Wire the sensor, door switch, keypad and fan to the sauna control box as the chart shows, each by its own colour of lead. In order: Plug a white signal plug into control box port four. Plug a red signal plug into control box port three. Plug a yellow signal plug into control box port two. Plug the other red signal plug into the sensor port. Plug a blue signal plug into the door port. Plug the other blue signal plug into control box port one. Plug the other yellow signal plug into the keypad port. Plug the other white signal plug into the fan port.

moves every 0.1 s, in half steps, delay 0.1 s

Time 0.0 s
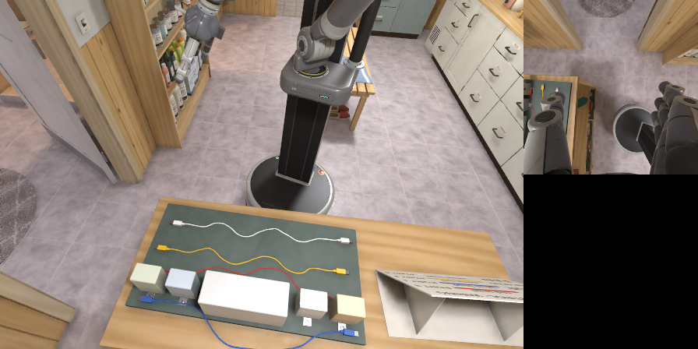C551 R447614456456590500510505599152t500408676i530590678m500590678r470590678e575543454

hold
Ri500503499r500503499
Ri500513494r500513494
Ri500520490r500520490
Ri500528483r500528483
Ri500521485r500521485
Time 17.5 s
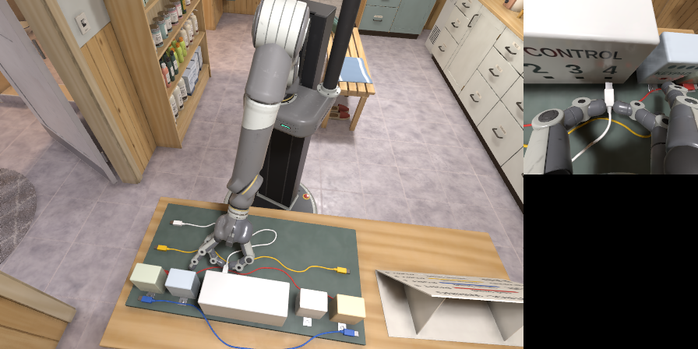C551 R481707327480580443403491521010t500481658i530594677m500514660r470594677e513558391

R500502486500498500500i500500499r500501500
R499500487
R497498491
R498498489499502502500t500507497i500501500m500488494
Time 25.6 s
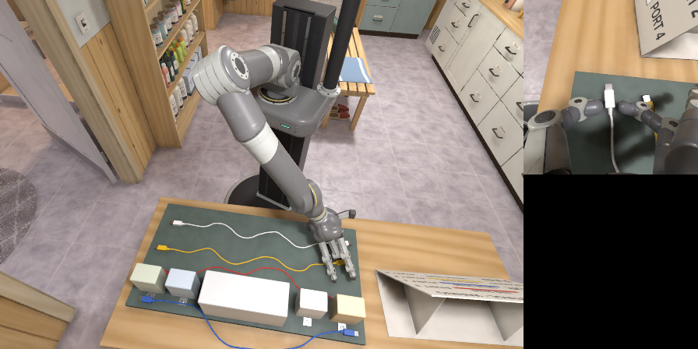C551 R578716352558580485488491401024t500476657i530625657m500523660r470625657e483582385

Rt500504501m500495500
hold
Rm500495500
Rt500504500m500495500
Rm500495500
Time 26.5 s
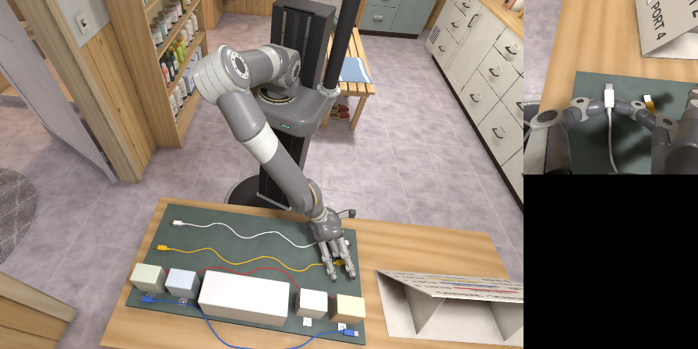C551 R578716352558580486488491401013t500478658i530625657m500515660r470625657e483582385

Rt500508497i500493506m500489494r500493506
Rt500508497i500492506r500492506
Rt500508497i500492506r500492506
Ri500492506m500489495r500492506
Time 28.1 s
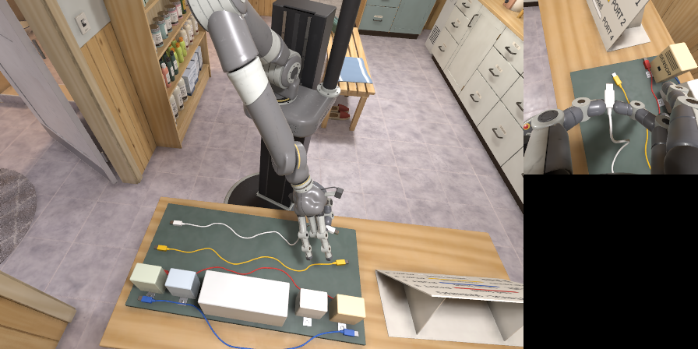C551 R556688351549580464452490413010t500481657i530594676m500514660r470599674e480553409

R374482482501564498500r500496502e537446552
R372492478500566500500e538462533
R370500477500566500500e538476516
R370508474500566500500e533488498
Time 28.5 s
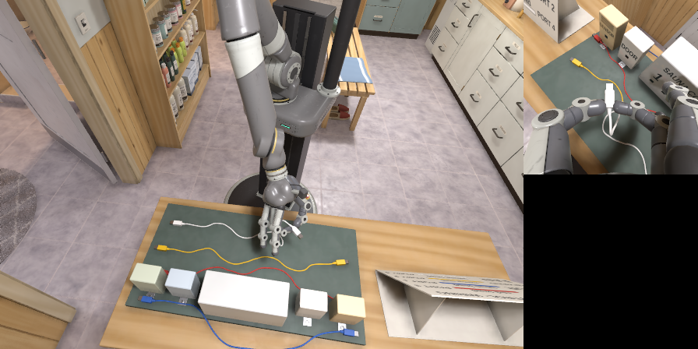C551 R528684347528579446417492445010t500481657i530594676m500514660r470595676e486541421

R374520472499564502500
R376534469501562503500
R382546467501560503500
R388560465501556503500
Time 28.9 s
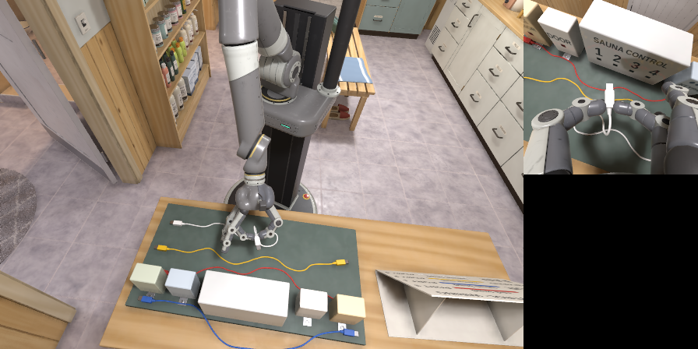C551 R501690340502580440401494489010t500481657i530594676m500514660r470594676e490541417

R406568460501546503500
R433566452499532502500
R460556453498520503500
R480540465
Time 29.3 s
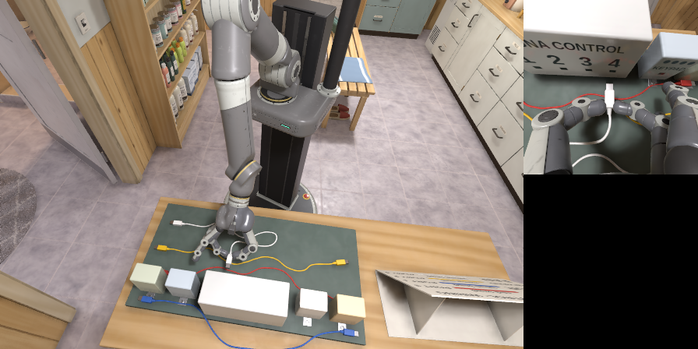C551 R483704331485580442402494518010t500481657i530594676m500514660r470594676e488553403

R493522478
R497508491
Rt500510495m500483491
R500500500t500507497i500499501m500488495r500499500
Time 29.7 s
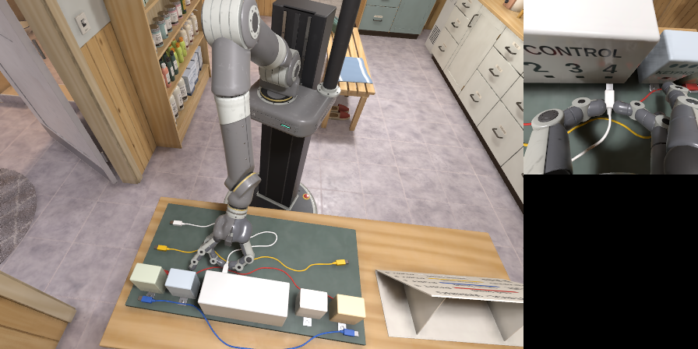C551 R481708327482579442402493520010t500481657i530594676m500514660r470594676e488559398

Rt500505498m500491496
R499500497502500501500i500499500
R501500488r500501500
R501498484502500501500i500501499
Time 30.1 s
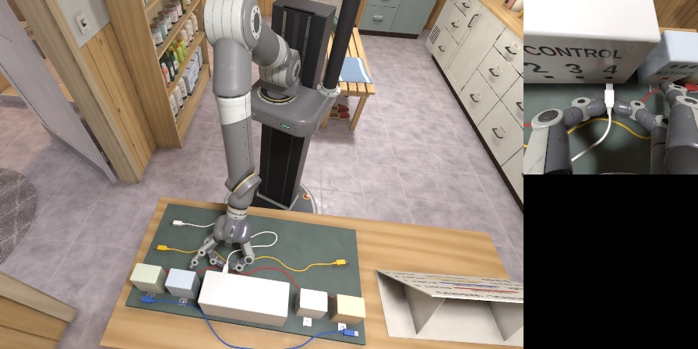C551 R481708327482580442402492520010t500480658i530593677m500514660r470593677e489559397

R500498486
R500498490
R498500492
R498498492
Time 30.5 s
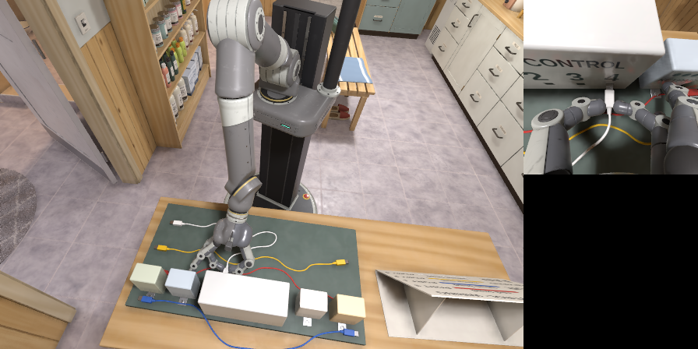C551 R482708324482580443402492520010t500480658i530594676m500514660r470595677e491559396

R498498492t500506497m500490495
R497500491500502500500t500507496m500488494
R497500491t500508496m500486493
R498500492t500509495m500485491
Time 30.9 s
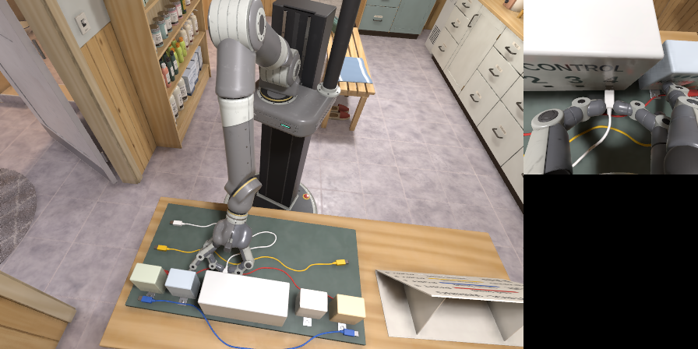C551 R481708323481580443403492521010t500480657i530594676m500514660r470595677e491559396

R498500492t500510495m500483491
Rt500512494m500481489
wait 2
R499500497t500506497m500489495
R500500500t500501500m500499500
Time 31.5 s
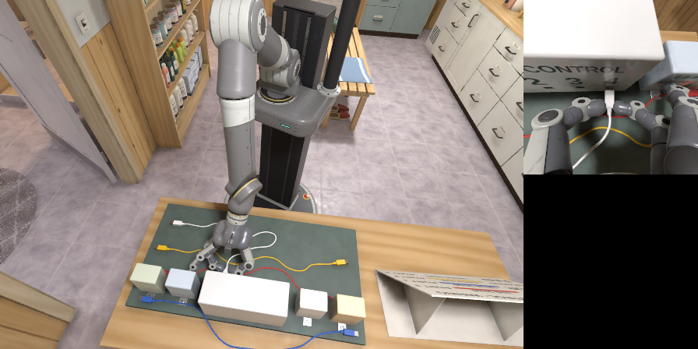C551 R481708323481580443403492522010t500481657i530595676m500514660r470595677e492559396

Rt500499500m500501500
Rt500498500m500502500
hold
hold
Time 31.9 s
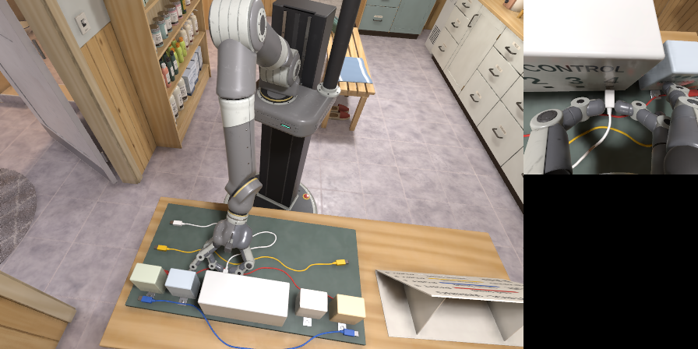C551 R481708323481580443403492521015t500478658i530595676m500516660r470595677e492559396

hold
R500500500m500499499
R501502503t500499499
R500502507502498501500
R499502512
R500500514501498503500
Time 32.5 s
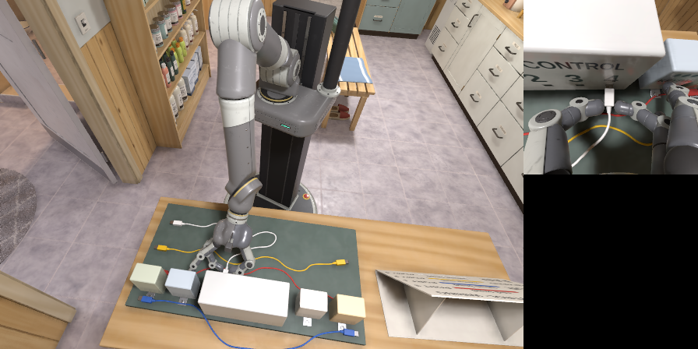C551 R481708324481580444403491521015t500477657i530595676m500516660r470595677e492559396

R500500514
R499502512t500502500i500511495m500502500r500511494
Rt500502501i500517491r500519490
Rt500502501i500517490r500519489
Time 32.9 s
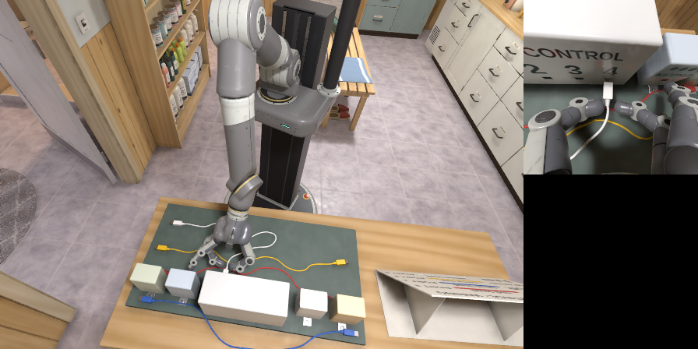C551 R481708326480580443403490520015t500478657i530601673m500516660r470600674e491559396

Ri500514491r500513491
Rr500505496
Rt500504500i500511491m500496500r500512490
Rt500505500r500512490
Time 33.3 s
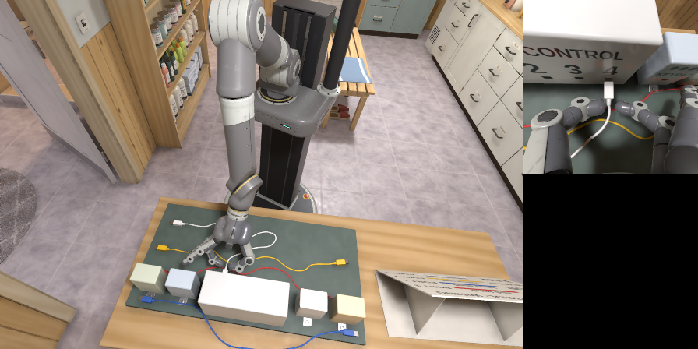C551 R481708326480580443402490520015t500479658i530618663m500518660r470613667e491559396

Rt500505500m500496500
Rt500499500m500495500
Rt500498500
Rm500495500
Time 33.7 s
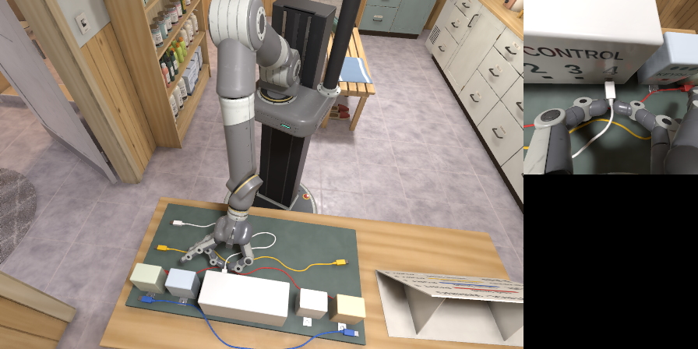C551 R481708326480580443402490520007t500482658i530624657m500513660r470622659e491559396

Rm500495500
Rm500495500
Rt500502499m500499499
R500500500t500505498i500499501m500497498r500502498
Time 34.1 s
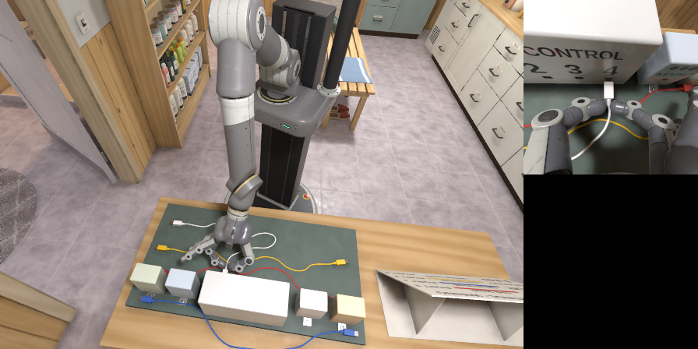C551 R481708326480580443402490520006t500480659i530624657m500509661r470622659e491559396

Rt500507497i500495504m500493496r500498502
Rt500508497i500493506m500491495r500494505
Ri500492506r500491507
Ri500492506m500491495r500492506
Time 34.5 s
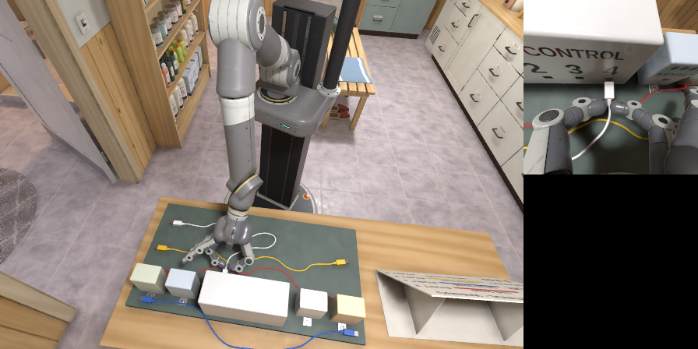C551 R481708326481580443402490520005t500481659i530619661m500509660r470617663e491559396

Ri500492506r500494504
R499498497i500492505
R499498494i500492505
R498498489i500492505r500502498
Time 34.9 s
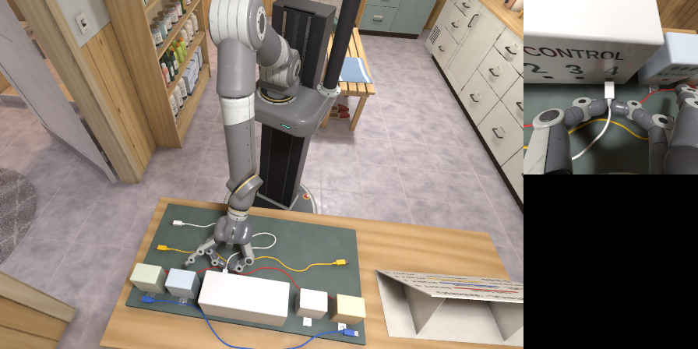C551 R482708326481580443402490520005t500481659i530609668m500509660r470605672e491559396

R496500485i500492504
R495500482i500492504
R497498479t500508496i500493504
R496498478
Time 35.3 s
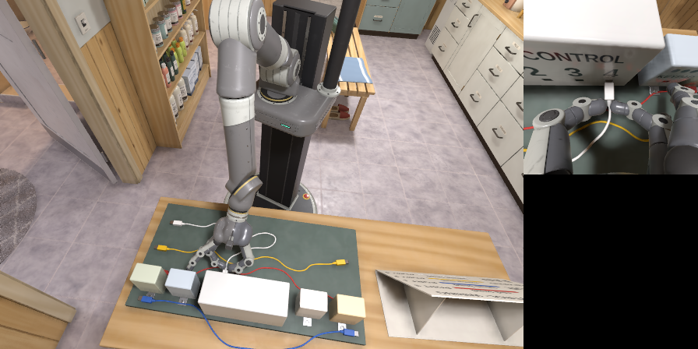C551 R481708325481581444402491520005t500481659i530600673m500509660r470602674e491559396

R496498478i500496502
R496498478
hold
hold
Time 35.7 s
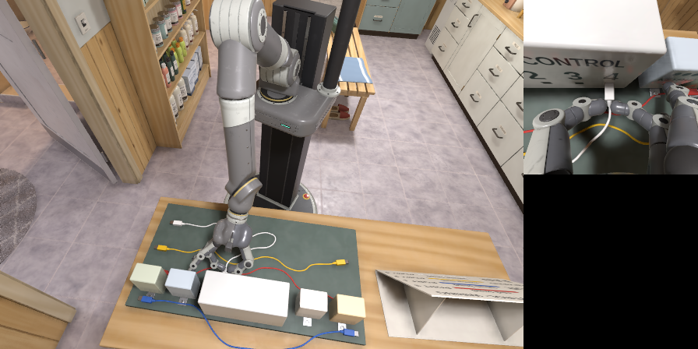C551 R481708324481581444402491520005t500481659i530595676m500509659r470602674e492560396

R500498490
R499500494
R500500500
R501502506
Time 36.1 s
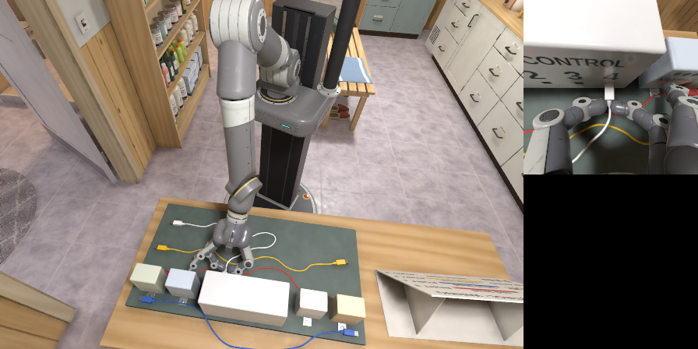C551 R481708324481580443402490520005t500481659i530595676m500509660r470602674e492560396

R501502506502500501500
Rt500507496
Rm500490495
hold
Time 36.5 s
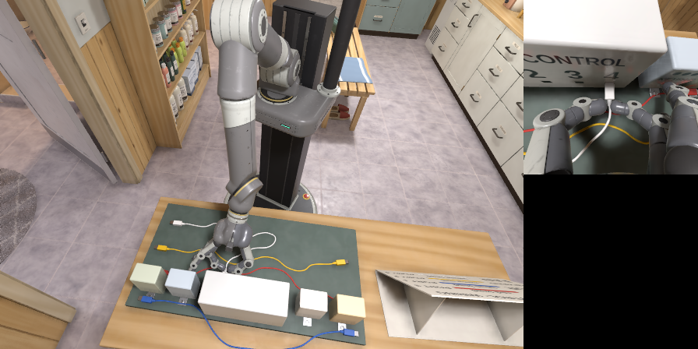C551 R481708324480580444402490520005t500481659i530595676m500509660r470602674e492559395

Rr500506497
Rt500503497i500508497m500497497
R499500504t500495498i500520489m500509499r500511493
Rt500490500i500522487m500517500r500515489
Rt500489501i500516489m500518501r500512491
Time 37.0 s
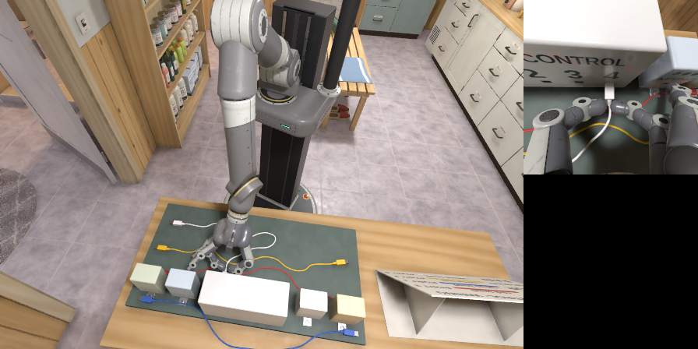C551 R481708325480580444402490520006t500481658i530604672m500510659r470608670e492559395

Rt500492501i500513490m500511501r500509493
Rt500496500r500507494
Rt500499499r500505495
hold
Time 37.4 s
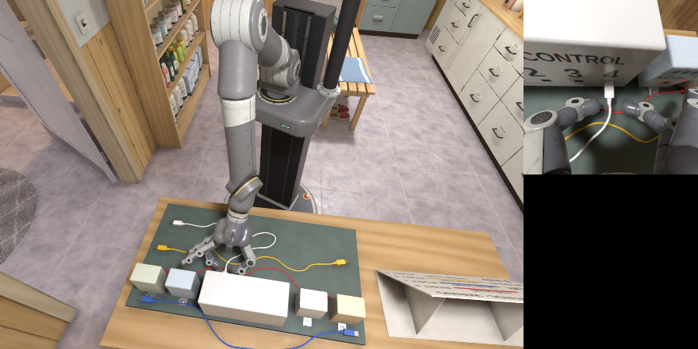C551 R481708325480580444403490520033t500471659i530623659m500527660r470622660e492559396

Rr500502498
Rr500503497
R502500501r500503497
R501500503r500505496
hold
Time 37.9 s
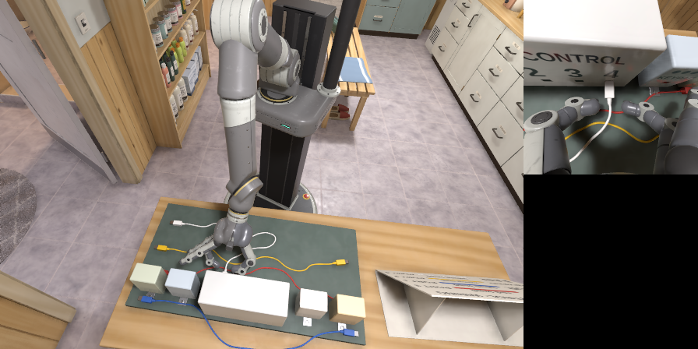C551 R481708325480580444403490520033t500471658i530624657m500527660r470620661e492559396

R501496503r500505496
R501486503r500504496
R499470504r500502498
R493442517
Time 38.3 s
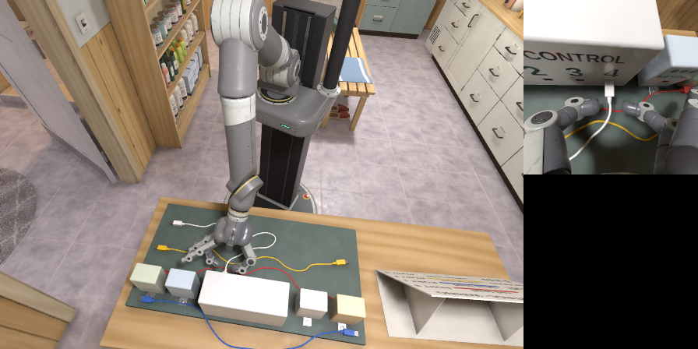C551 R481707326480580444403490520033t500471658i530624657m500527660r470624658e492558396

R481422528
R448424523501498496500
R415438507502496494500
R396460499502496494500e429486561
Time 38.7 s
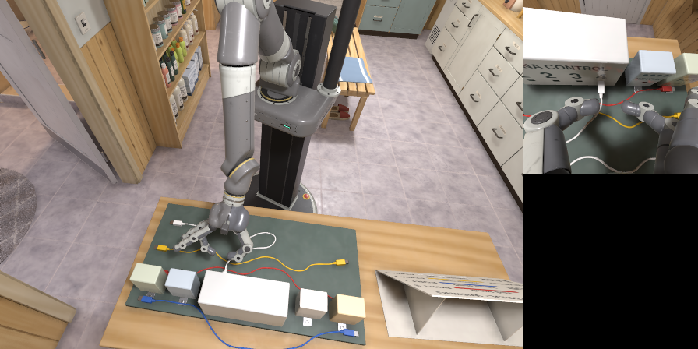C551 R477693330481580444402491519033t500471658i530624657m500527660r470625657e492547409

R399480499503494492500e417506550
R403494499500494493500
R395516498500496493500
R385540499500496493500
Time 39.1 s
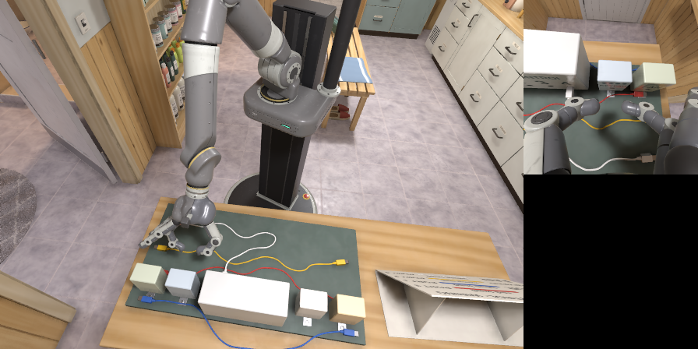C551 R455687330487582444401495516033t500471658i530625657m500527660r470625657e475547420

R396562499502496494500
R420578501501498496500
R452572499499498497500
R481552499
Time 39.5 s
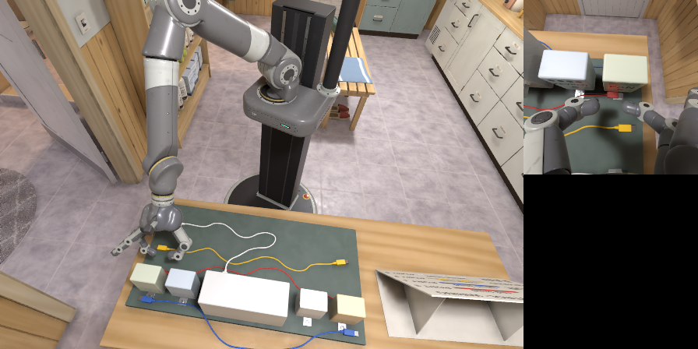C551 R433700330492583445401499513033t500471658i530625657m500527660r470625656e453563425

R497526501
R503510499
hold
hold
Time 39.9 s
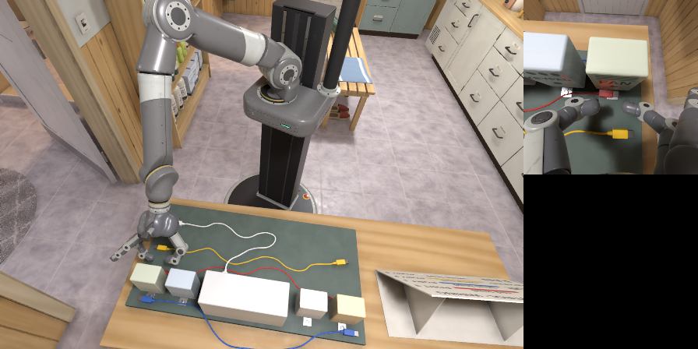C551 R431707330493583445401500512033t500471658i530625657m500527660r470625656e448569425

R502504494
R505512486
R506524477498502499500
R504532476
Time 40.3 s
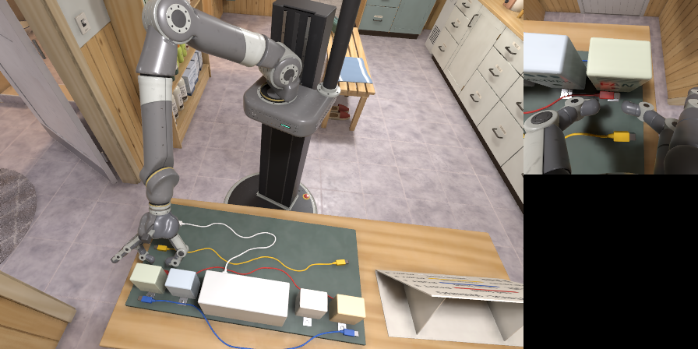C551 R431708328493583445401500512033t500471658i530625657m500527660r470625656e448571423

R503530485
R501522496
hold
hold
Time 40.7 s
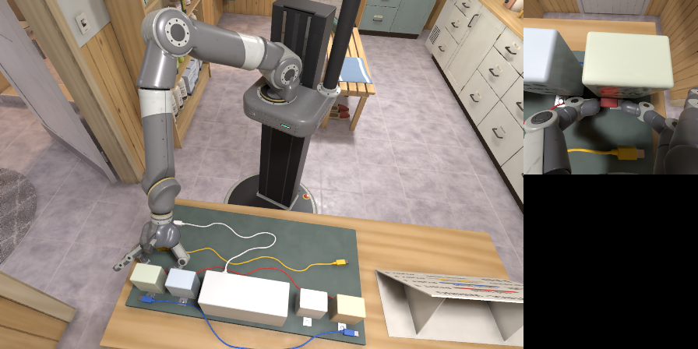C551 R432714325493583444401500513033t500471658i530625657m500527660r470625656e447576419

hold
R501502498
hold
Rt500504500m500496500
Rt500505500m500495500
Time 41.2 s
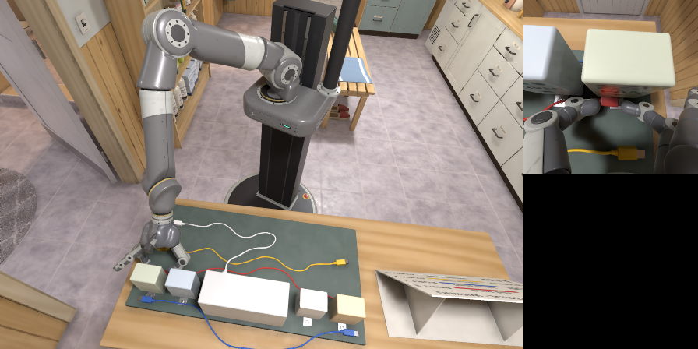C551 R432714325492583444401500513032t500471658i530625657m500527660r470625656e447576419

hold
Rt500499500m500496500
Rm500496501
Rm500496501
